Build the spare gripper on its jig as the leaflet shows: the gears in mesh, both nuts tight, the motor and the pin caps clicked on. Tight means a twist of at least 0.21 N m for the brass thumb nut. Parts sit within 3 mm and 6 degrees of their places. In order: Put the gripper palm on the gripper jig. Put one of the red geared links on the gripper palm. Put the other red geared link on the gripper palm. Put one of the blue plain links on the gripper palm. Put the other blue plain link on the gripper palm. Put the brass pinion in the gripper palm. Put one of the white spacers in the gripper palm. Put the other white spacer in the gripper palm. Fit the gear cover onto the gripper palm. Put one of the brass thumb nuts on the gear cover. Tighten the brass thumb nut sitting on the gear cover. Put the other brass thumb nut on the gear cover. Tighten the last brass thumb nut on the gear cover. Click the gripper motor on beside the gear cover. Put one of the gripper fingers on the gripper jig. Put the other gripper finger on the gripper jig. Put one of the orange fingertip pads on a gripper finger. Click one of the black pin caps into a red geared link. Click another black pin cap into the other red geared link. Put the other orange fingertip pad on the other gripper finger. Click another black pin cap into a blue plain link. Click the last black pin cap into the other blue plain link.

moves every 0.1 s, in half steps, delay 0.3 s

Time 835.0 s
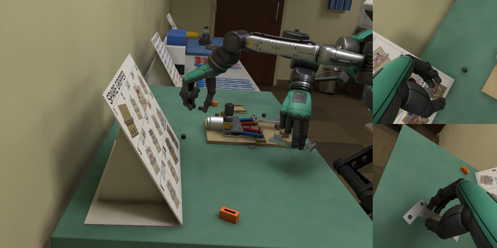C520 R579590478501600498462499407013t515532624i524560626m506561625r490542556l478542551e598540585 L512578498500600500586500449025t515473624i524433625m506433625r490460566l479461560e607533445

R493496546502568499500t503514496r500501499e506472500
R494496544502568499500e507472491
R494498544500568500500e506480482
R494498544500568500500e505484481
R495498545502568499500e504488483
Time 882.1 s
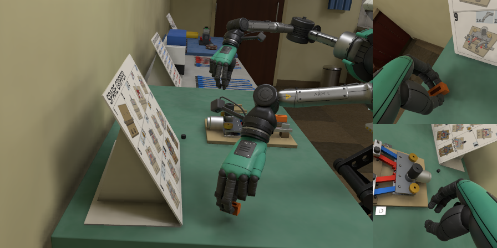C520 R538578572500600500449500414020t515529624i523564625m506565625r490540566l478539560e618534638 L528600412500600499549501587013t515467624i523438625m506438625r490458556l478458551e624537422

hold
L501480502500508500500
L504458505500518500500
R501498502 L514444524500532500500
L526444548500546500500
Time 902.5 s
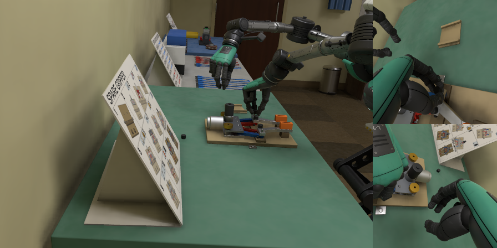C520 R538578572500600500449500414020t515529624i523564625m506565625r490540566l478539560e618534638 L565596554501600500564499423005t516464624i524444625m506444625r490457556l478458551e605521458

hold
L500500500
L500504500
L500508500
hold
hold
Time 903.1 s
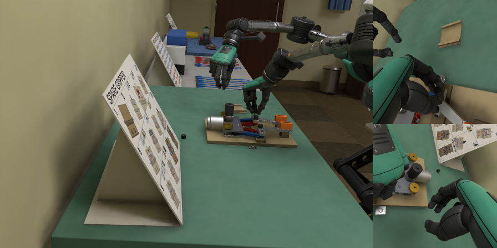C520 R538578572500600500449500414020t515529624i523564625m506565625r490540566l478539560e618534638 L565596554501600500564499423005t516464624i524444625m506444625r490457556l478458551e605521458

Lt500492498i498505498m500503498
Lt500497499i499502499m500501499
Lt500501500i500499500m500499500
Lt500501500m500499501
Lt500501500i500498500m500498501
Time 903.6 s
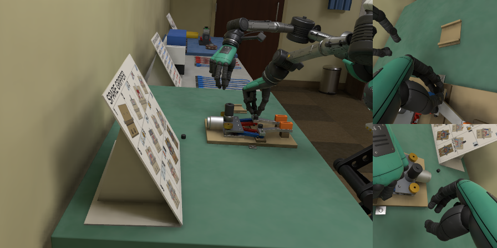C520 R538578572500600500449500414020t515529624i523564625m506565625r490540566l478539560e618534638 L565596554501600500564499423006t515465624i524444625m506444624r490457556l478458551e605521458

Lt500502500i500497500m500497500
Lt500505500i500493500m500493500r500501501l500501501
Lt500505500i500493500m500493500r500501502l500500503
Lt500503500i500495500m500496500r500502506l500501504
Lr500501504l501503504
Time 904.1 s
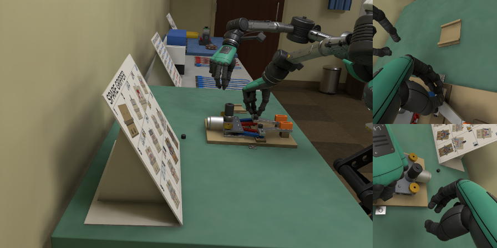C520 R538578572500600500449500414020t515529624i523564625m506565625r490540566l478539560e618534638 L565597554501600500564499423011t515468624i524441625m506441625r490457556l478458551e605521458

Lt500499500r501503504l501502505
Lr500502503
Lr500501503
L500500500i500501500l500500502
L499502498
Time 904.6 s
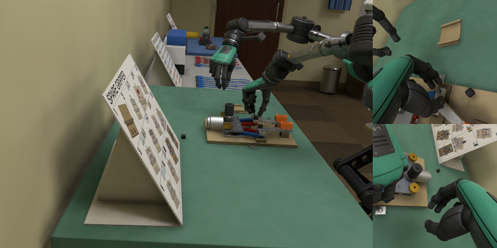C520 R538578572500600500449500414020t515529624i523564625m506565625r490540566l478539560e618534638 L565597554501600500564499423021t515471624i524435625m506436625r490460562l478461557e605521458

Lr500499501
Lr500499501l501500500
Lr500499501
hold
Lt500499501i500503500m500502501r500500501
Lt500496501i500505500m500504501
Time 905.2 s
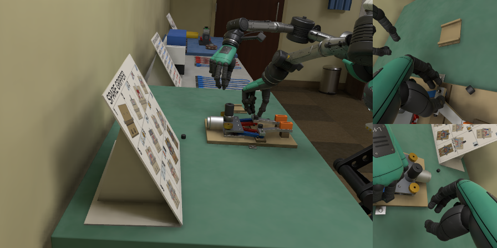C520 R538578572500600500449500414020t515529624i523564625m506565625r490540566l478539560e618534638 L565597554501600500564499423020t515470624i524436625m506436625r490460565l479461560e605522458

Lt500496500i500506500m500505500
Lt500494500i500506500m500506500
Lt500494500i500506500m500506500
Li499506500m500505500
Lt500495500i499506500m500506500
Lt500494500m500505500
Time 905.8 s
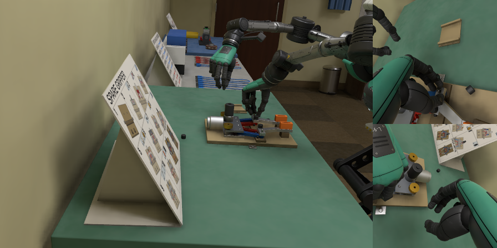C520 R538578572500600500449500414020t515529624i523564625m506565625r490540566l478539560e618534638 L565597553501600500564499423008t515465625i524443626m506442626r490460566l479461560e605522458

Lt500497499i500502499m500502499
Lt500494497i499503498m499503497r500499498l500500498
Li499502498r500500497
Lt501492498i500501499m500504499r500500497l501500497
Lt501493498i500501499r500500497
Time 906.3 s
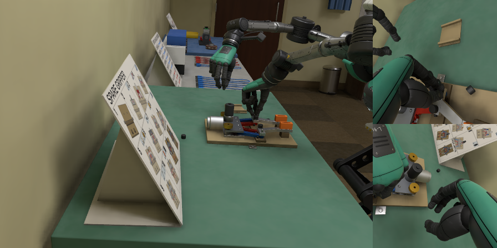C520 R538578572500600500449500414020t515529624i523564625m506565625r490540566l478539560e618534638 L565597554501600500564499423000t515460625i523450626m506447626r490460566l479461559e605522458

Lt501495499i501500500m500502500r500500497l501500498
Lt502494498r500500497l500500498
Lt502495499l500500498
Lr500499498l500499498
Li499500500
Lt501496499i500499500r499499500l500499500
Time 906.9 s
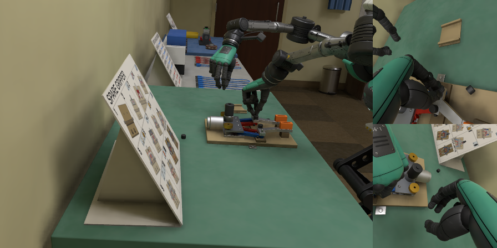C520 R538578572500600500449500414020t515529624i523564625m506565625r490540566l478539560e618534638 L565597553501600500564499423000t514458624i524453625m506450624r490460561l479461555e605522458

Lr499499502l500500502
Lt501495499
L500498500r500500501
L501494502t501496499
L501490502r500500501
L503488501l500501501
L502488499t501495499r500500501
L500488500t502494498m500503499
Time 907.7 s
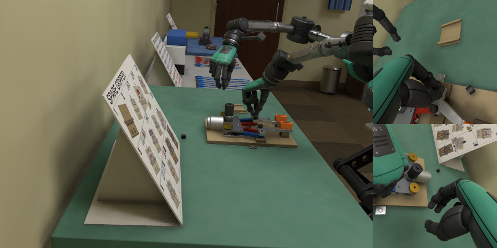C520 R538578572500600500449500414020t515529624i523564625m506565625r490540566l478539560e618534638 L565597554501600500564499423000t514458625i523452625m506450625r490459561l478460555e605521458

L500488500i499500500l501500500
hold
Lt502492497i499501499
Lt502491497i500502499m500504498r500500498l500499499
Li500503499l500499498
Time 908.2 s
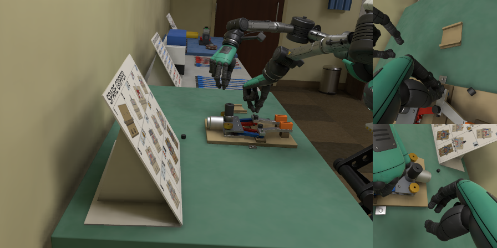C520 R538578572500600500449500414020t515529624i523564625m506565625r490540566l478539560e618534638 L565594554501600500564499423000t514458624i523452625m506450625r490459562l478461556e606521458

Lr500499497
Lt502493497i499501499m500503498
Lt501493498r500500499
Lt501492498
Lt502489497i499503499m499505498l500500499
Lt502491497i500502499m499504499r500499499
Lt502493497i500501499
Lt502494498m500503499r500500501l501500501
Lt501494498i500500499r500501502
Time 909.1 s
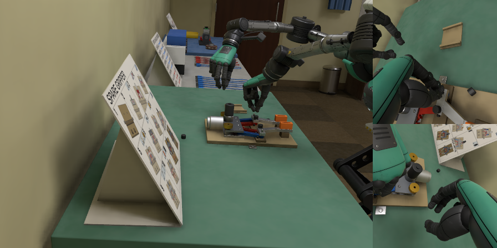C520 R538578572500600500449500414020t515529624i523564625m506565625r490540566l478539560e618534638 L565594554501600500564499423000t514457624i523452625m506450625r490459559l478460554e606521458

Lt502493498r500501502l501500502
Lt502493498
Lt501494499m500502499r500500501
Lr500500501l500501501
Lt501495499i500499500m500501499r500500502l500501501
Lt501497499i500498500m500501499l500501502
Lm500501499r500501503l500500502
Lt501495498i500499500m500502499
Lt502493498i500500499m499503499r500500501
Lt502492498r500499499l500500499
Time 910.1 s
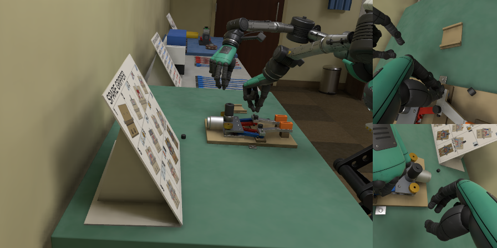C520 R538578572500600500449500414020t515529624i523564625m506565625r490540566l478539560e618534638 L565594554501600500564499423000t514458625i523452625m507449625r490459563l479461557e606521458

Lr500499498
Lt501494498
Lt501496499i500499500m500502499
Lr500500501
Lt502495498l501500501
hold
Lt502494498
Lt502492497i500501499m500503498r500500499l500500499
Lr500500498
Ll500499498
Lt502492498r500500498
hold
Ll500500499
Lt502494498i499500500
Li500499500m500502499r499500501l500501501
Lt502493498i500500499m500503499
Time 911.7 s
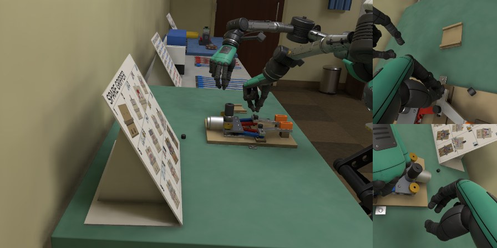C520 R538578572500600500449500414020t515529624i523564625m506565625r490540566l478539560e618534638 L565594554501600500564499423000t514458625i523453625m506450625r490459561l479460555e606521458

Lt502491497i500502499m500504498r499500500l501500500
Lt502492497i499501499m500503498r500500499
Lt501494498i500499500m500502499
Li499500500m500503499r500500501l500500501
Lt502491497i500501499m500504498r500499500l500499500
Lr500499499l500500499
hold
Lt502493498i500500499m499503499r500500499
Lr500501500l500500501
Lr500501501
Lt501494498m500502499
Li500499500r500500501l501500501
Lr500500501
Lr500500501
Lt502493498i499500500
Lm500503499
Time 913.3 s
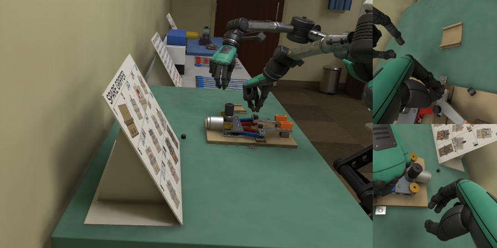C520 R538578572500600500449500414020t515529624i523564625m506565625r490540566l478539560e618534638 L565594554501600500564499423000t514458624i523452625m506449625r490459562l479460556e606521458

Lt502492497i500501499m500503498
Lt502492498r500500499l500500499
Li500501499
hold
Lt501494498i500499500m499502499
Lr500500501l500500501
hold
Lt502493498i500500499m500503499
Lt502492497m500504498l501500500
Lt502492498r500500499l501500499
Lt502493498m500503499
Lm500503499
Lt502495498i500499500m500502499r500500501l500500501
hold
Lr500500502
Lt502492498i500500499m499503499r500500501
Lt502491497m499504498r500500499l500500499
hold
Lt502493498m500503499
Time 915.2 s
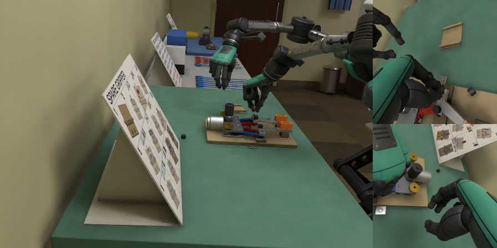C520 R538578572500600500449500414020t515529624i523564625m506565625r490540566l478539560e618534638 L565594554501600500564499423000t514458625i523452625m506449626r490459563l479460557e606521458

Lm500503499
hold
Lt502494499i500499500m500502499
Lr500500501l501500501
Lt502495499
Lt501497499i500498500m500501499r500500502l500500502
Lt501498499
Lt501496498r500500502l500501502
Lt502493498i500500499m500503499r500500501l501500501
Lt502491497i500501499m500504498r500500499l501500499
Lt502491497r500500497l500500497
Lt502493498i500500499m500503499
Ll500500499
Lt502494498
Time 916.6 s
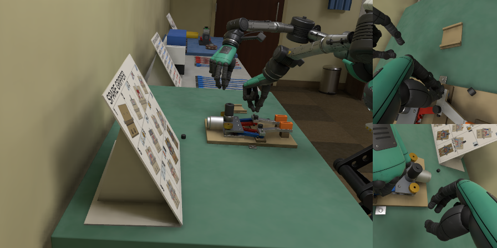C520 R538578572500600500449500414020t515529624i523564625m506565625r490540566l478539560e618534638 L565594554501600500564499423000t514458625i523453625m506449625r490460564l479460558e606521458

Lt502495499i500499500m499502499r500500501l500500501
hold
Lr500500502l500500501
hold
hold
Ll501500501
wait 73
Lt502495498
hold
Lt502494498
Lt502492498i500501499m500503498r500500499l500500499
Lr499500498l500500498
Lt502493498
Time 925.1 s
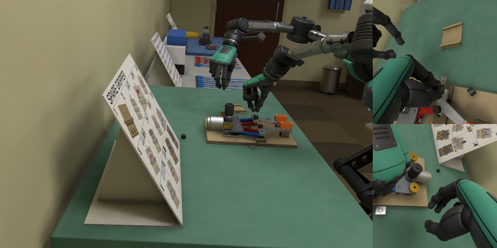C520 R538578572500600500449500414020t515529624i523564625m506565625r490540566l478539560e618534638 L565594554501600500564499423000t514458625i523452625m506449625r490460563l479461557e606521458

Lt502495498i500499500m500502499
Lt502496499r500500501l500500501
Lt502495498
Lt502493498i500500499m500503499
Lr500499500
Lr500499499l501500499
Lt502494498i500499500
Lt502495499m500502499l501500500
Lr500500501l500500501
Lt502494498
Lt502495498
hold
Lt502493498m500503498
Lt502492498i500500499
Lr500500499l500500499
Lt502493498
Lt502494498i500499500
Lm499502499
Ll501500500
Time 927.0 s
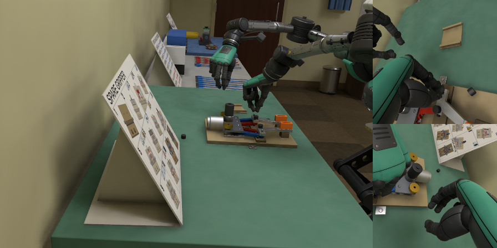C520 R538578572500600500449500414020t515529624i523564625m506565625r490540566l478539560e618534638 L565594554501600500564499423000t514458625i523453625m507449625r490459563l478461557e606521458

Lt502493498i500500499m500503499
Lt502492497m500504498
Lt502492498r500500499l500500499
Lt502494498m500503499
Lt502493498m500503499
Lt502494498i500499500m500502499l500500501
Lt502495498r500500501
hold
Lt502493498m499503498
Lt502491497i500501499m499504498r500500499l501500499
Lt502490497
Lr500499498l500499498
Lt502492498i499500500
Lt502493498i500499500m500503499r500500499
Ll501500501
Lt502492497i500501499m500504498l501500500
Lt502493498i500500499m500503498r500500501
Lt502494498i500499500l500501501
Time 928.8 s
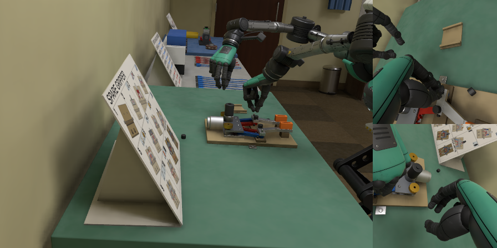C520 R538578572500600500449500414020t515529624i523564625m506565625r490540566l478539560e618534638 L565594554501600500564499423000t513458624i523453625m506449625r490459561l479460556e606521458

Lt502493498i500499500
hold
Lt502492498i500500499
Ll500500499
hold
Lt502494498i500499500l501500500
Lt502495498m500502499r500500501
Ll500500501
Lt502493498m500503499l500500501
Lt502491497i500500499m500504498l500499500
Lr500500499l500499499
Lt502493498
Lm499503499
hold
Li500499500l501501501
hold
Lr500500501
hold
Lm500503498
hold
Lr499500499
Lt502492498i500500499
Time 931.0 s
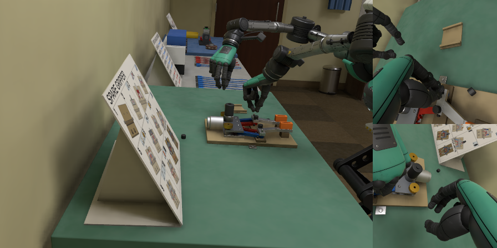C520 R538578572500600500449500414020t515529624i523564625m506565625r490540566l478539560e618534638 L565594554501600500564499423000t513458625i523453625m506449625r490459562l479461557e606521458

Ll500499499
Lr500500499
Lt502494498i500499500r501500500
Lt502495498m500502499r500500501l500500501
Ll500501501
Lt502492498m500503499
Lt502491497i500500499m500504498l501500500
Lr500500499l501499499
Lt502494498i500499500m500503498
Lt502493498
Li500500499
Lt502491497m500504498
Lr500500499
Lt502493498m500503499
Lm499503499r500499500
Li500499500r500500501
Lt502494498l500501501
hold
Lt502493498
Lt502492498i500500499
Ll500500499
Lt502493498i500499500
Lt502495498l501500500
Lr500500501l501500501
Lt502493498
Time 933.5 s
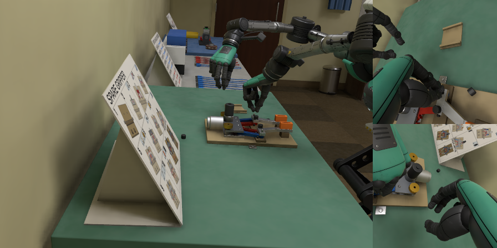C520 R538578572500600500449500414020t515529624i523564625m506565625r490540566l478539560e618534638 L565594554501600500564499423000t513458625i523453625m506449626r490459562l478461556e606521458

Lt502491497i500500499m500504498
Lr500500499l500499499
Lt502492498r500500498
Lt502493498m500503498
hold
Lt502494498i500499500m500503499r500500501l500501500
Lt502493498l500501501
hold
Lt502494498
hold
Lr500500501
Lt502493498
hold
hold
hold
hold
hold
hold
hold
hold
hold
hold
hold
hold
hold
hold
hold
hold
hold
hold
hold
hold
hold
hold
hold
hold
hold
hold
hold
hold
hold
hold
hold
hold
hold
hold
hold
hold
hold
hold
hold
hold
hold
hold
hold
hold
hold
hold
hold
hold
hold
hold
hold
Lr500500499
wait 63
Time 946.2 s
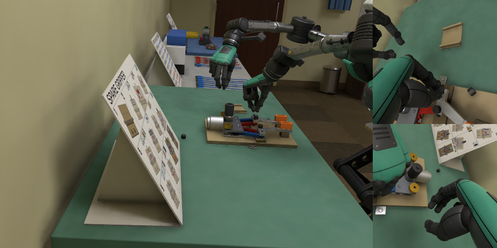C520 R538578572500600500449500414020t515529624i523564625m506565625r490540566l478539560e618534638 L565594554501600500564499423000t514458625i523452625m507449626r490459562l478461557e606521458

hold
hold
Li500501499
hold
hold
Lt502495498i500499500m499502498
Lt502495499r500500501l501500501
Lt502494498
Lt502490497i500501499m500504498r499500500l501500500
Lt502491497i500501499r500500498l500499498
Li500500499
Lt502493498i500499500m500503499
hold
hold
Lt502494498r500500501l500500501
hold
hold
Lt502493498
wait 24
L505480502
L509460505t502498499i501495501m500499499r500500501l501501501e509480501
L509454507t502507500i502488501m500491500r500500502l501501502e512476497
L509462505t502514500i501482501m500485500l500501503e509482501
